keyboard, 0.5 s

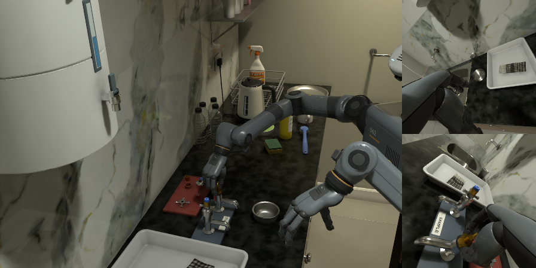R 10 927 1333, 0 100 0, -63 0 -78, 10, tips 16 27 123, 25 63 125, 6 44 71, -13 40 63. L 220 686 802, 0 100 0, 98 0 19, 96, tips 17 13 122, 29 -106 123, 6 -107 125, -18 -107 121. Base. Camera 1895, -2 46 89, 100 5 0

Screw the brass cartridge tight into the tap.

R> d2 f1 w3 e50 x10 thumb 1 -5 1 index 0 4 0 middle 0 0 -4 ring 0 1 -4
